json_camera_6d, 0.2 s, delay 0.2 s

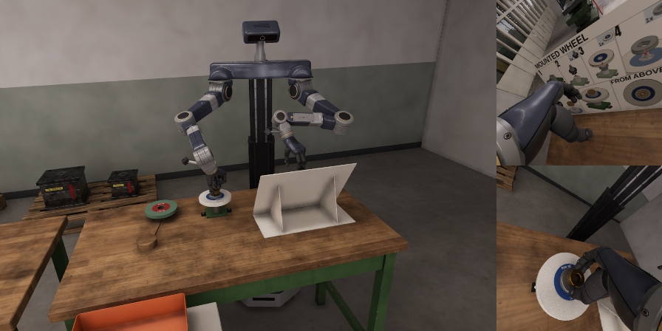R -154 112 1477, 4 93 37, 29 -37 88, 35, tips 15 21 124, 24 71 125, 6 71 125, -10 40 66, -21 39 59. L 212 6 1502, 3 92 38, -62 -28 73, 66, tips 15 -6 124, 24 -87 125, 6 -87 125, -9 -40 66, -21 -39 59. Base. Camera 782, -3 -92 -38
{"right": {"position": [-0.154, 0.112, 1.477], "rotation": [-0.956, -0.077, 0.284, 0.292, -0.367, 0.883], "gripper": 0.035, "thumb": [0.015, 0.021, 0.124], "index": [0.024, 0.071, 0.125], "middle": [0.006, 0.071, 0.125], "ring": [-0.010, 0.040, 0.066], "little": [-0.021, 0.039, 0.059]}, "left": {"position": [0.212, 0.006, 1.502], "rotation": [-0.785, 0.260, -0.562, -0.618, -0.279, 0.735], "gripper": 0.066, "thumb": [0.015, -0.006, 0.124], "index": [0.024, -0.087, 0.125], "middle": [0.006, -0.087, 0.125], "ring": [-0.009, -0.040, 0.066], "little": [-0.021, -0.039, 0.059]}, "base": [0.000, 0.000, 0.000]}

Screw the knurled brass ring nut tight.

{"right": {"position": [-0.155, 0.113, 1.478], "rotation": [-0.737, -0.237, 0.633, 0.676, -0.293, 0.677], "gripper": 0.017, "thumb": [0.016, 0.037, 0.121], "index": [0.023, 0.065, 0.123], "middle": [0.006, 0.063, 0.123], "ring": [-0.010, 0.040, 0.062], "little": [-0.020, 0.040, 0.055]}, "left": {"position": [0.212, 0.006, 1.502], "rotation": [-0.786, 0.260, -0.562, -0.618, -0.280, 0.735], "gripper": 0.066, "thumb": [0.015, -0.006, 0.124], "index": [0.024, -0.088, 0.125], "middle": [0.006, -0.087, 0.125], "ring": [-0.009, -0.040, 0.066], "little": [-0.021, -0.039, 0.059]}, "base": [0.000, 0.000, 0.000]}
